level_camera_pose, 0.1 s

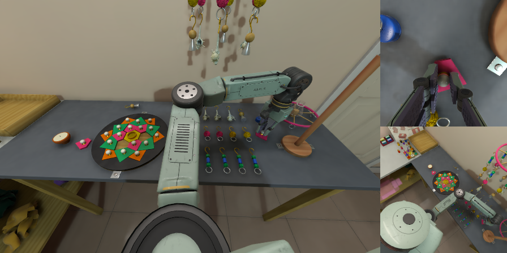R 347 433 410, 0 100 0, 47 0 -88, 16. Base. Head -13 45. Camera 462, 0 70 71, 100 0 0
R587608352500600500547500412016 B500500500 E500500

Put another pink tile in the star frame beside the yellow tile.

R587607352500600500547500412000
